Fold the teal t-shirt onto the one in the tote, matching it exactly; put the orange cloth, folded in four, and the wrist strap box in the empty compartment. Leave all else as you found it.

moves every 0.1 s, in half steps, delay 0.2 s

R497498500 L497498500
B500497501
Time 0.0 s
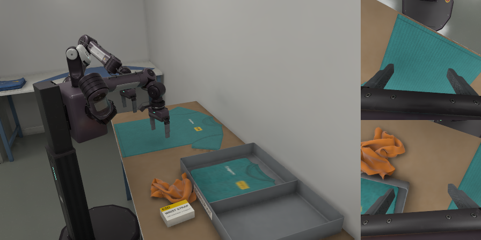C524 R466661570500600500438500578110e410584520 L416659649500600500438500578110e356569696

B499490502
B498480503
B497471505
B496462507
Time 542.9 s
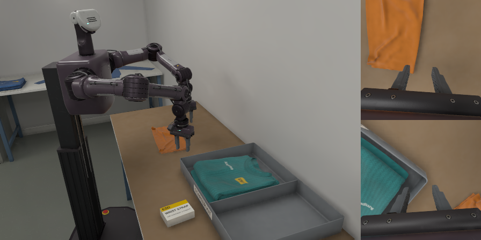C524 R492683567500600500413500549046e450584513 L499683645500600500595500532045e453585696

hold
hold
hold
hold
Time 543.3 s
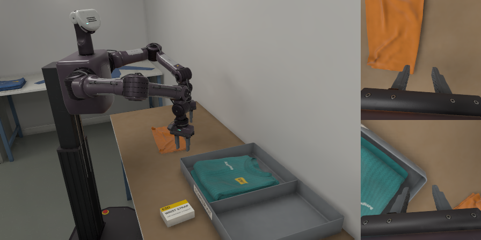C524 R492683567500600500413500549046e450584513 L499683645500600500595500532045e453585696

hold
R491498505 L497498500500504500500
R485500509 L499498498500510500500
R478500514500502500500 L499500498500514500500
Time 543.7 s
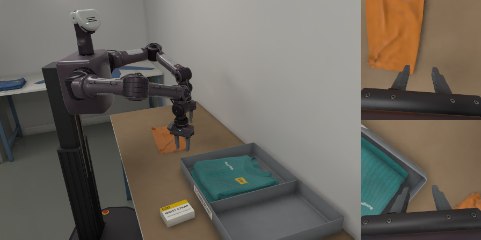C524 R492683567500600500413500549046e450584513 L499683645500600500595500532045e453585696

R474498518502504499500 L497500500500518500500
R467498523 L497498500497522500500
R462500527502502499500 L496498498497526500500
R462502529502504499500 L496500498500528500500
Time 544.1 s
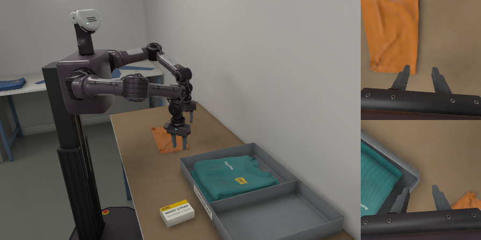C524 R487683571500600501414500551046e450584513 L499683645500600500598500520045e453585696

R464502528 L499502496500528500500
R467502529500504500500 L499502496497528500500
R469502529502504499500 L499502496497528500500
R471502531502504499500 L498502497498526501500
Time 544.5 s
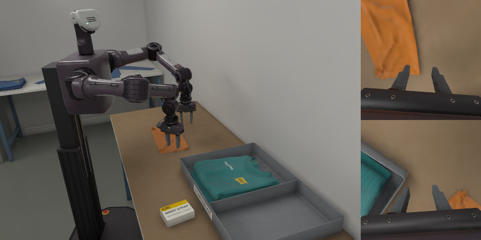C524 R480684577501600502415500553046e451586513 L499683645499600499600501499045e453584696

R471502531 L498502494498526501500
R471502528502504499500 L498502494499528498500
R474504528 L498502494499528498500
R478504530503504500500 L497502492497528500500
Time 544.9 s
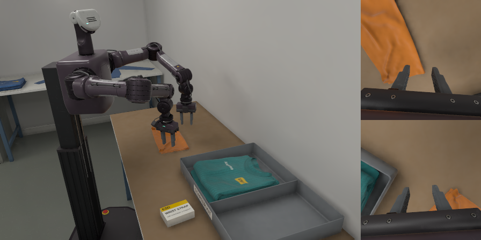C524 R474684584502600502417500555046e452587516 L499684644498600497597501478045e454584695

R479504529 L499504493498528501500
R481504530502504499500 L499504493500526500500
R482504529 L498504491499526498500
R485504529502504499500 L497504492497528500500
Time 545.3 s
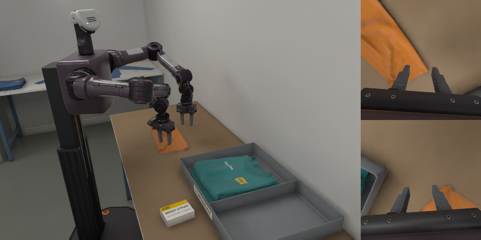C524 R469685590502600503418500558046e454589520 L499685642498600497590501457045e454583694

R487504528502508499500 L497506492498528501500
R488506530503514500500 L497506490501528502500
R489508531503522500500e508512527 L496508488502528503500
R491510530504528499500e507512525 L496510485501526504500e511500471
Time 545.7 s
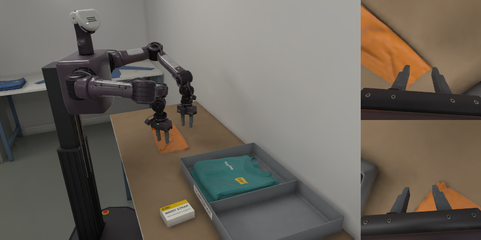C524 R466687597503600504421500562046e456592525 L499687641497600496579500439045e455583692

R492512529504528499500 L493512485500526503500
R493514531504528499500 L495510481501528502500
R493516531504528499500 L491518479502528503500
R496518528504526499500 L492518476501526504500
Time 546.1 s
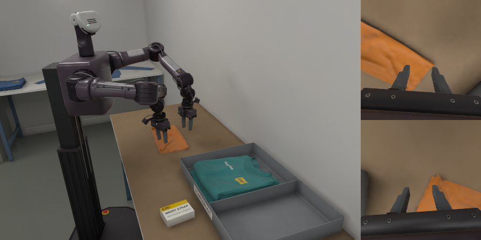C524 R465689604504600506436498577046e457595530 L499689637494600498565502424045e457583687

R499520528504526499500 L493518475501526504500
R499522528503528500500 L492520473502528503500
R501522530503528500500 L492522473501526502500
R502518526504524499500 L492518476500524503500
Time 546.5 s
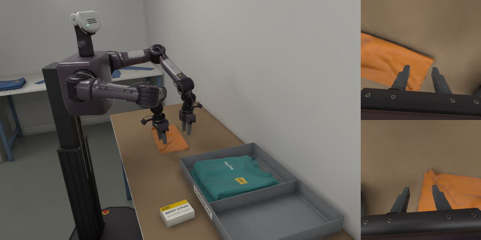C524 R465694611506599508453496588046e458600535 L497694632490599501547505412045e460585679

R502514522504520499500 L491516479501520502500
R501510517502514499500 L495512484501514502500
R501508512502510499500 L496508488501510502500
R501504504 L498502494500506500500
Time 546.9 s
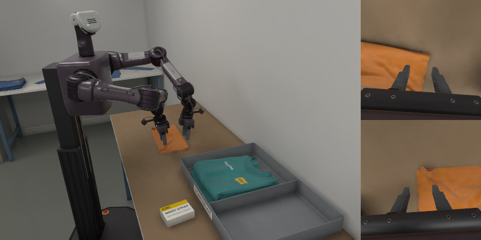C524 R465698616507599509469493595046e458605540 L496698627489599503531507405045e461587672

hold
R497498500500500500500
hold
R497504500500500500497 L497502500
R497528500e499508508 L494528499
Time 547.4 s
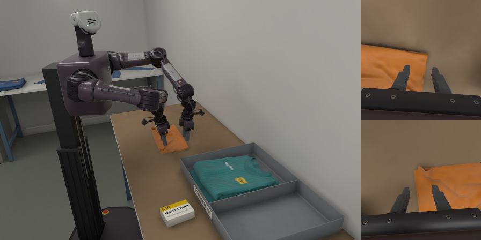C524 R466699618508599509472493596046e458606542 L496699626488599504527507404045e462588669

R494554499500500503496 L494554499500500497497
R493564498 L494564499e500560490
R496560498 L494560499500500497500e498562491
R496536498500500500500 L494536502
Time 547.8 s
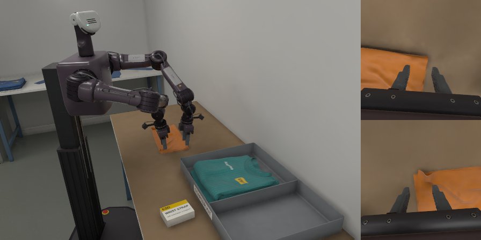C524 R465707618507599509473493596045e457608543 L496707626489599504528507404045e462592668

L496510498
hold
hold
hold
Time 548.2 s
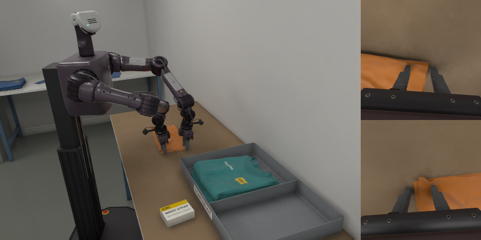C524 R465714617506599509473493596042e456613545 L495714626490599504528507404042e461600668

hold
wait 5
R500500500 L498500501
R500502500 L497502500
R497502500 L496502501
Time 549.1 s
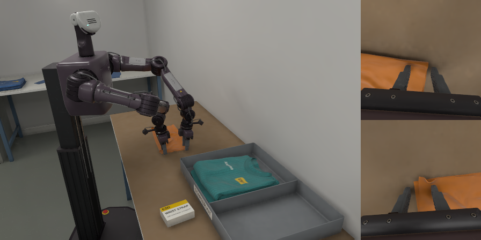C524 R465714617506599509473493596042e456613544 L495714626490599504528507404042e461600668

L497502500
R497502500
L497502500
R500504500
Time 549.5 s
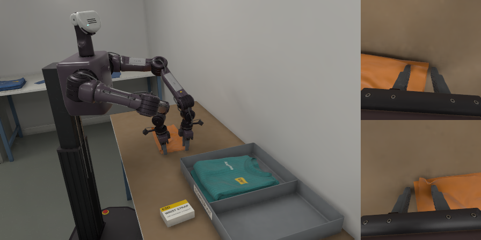C524 R465714617506599509473493596042e456613545 L495715626490599504528507404042e461600667

L496504501
hold
R498504501500500500495 L496504501501500502495
L495504504
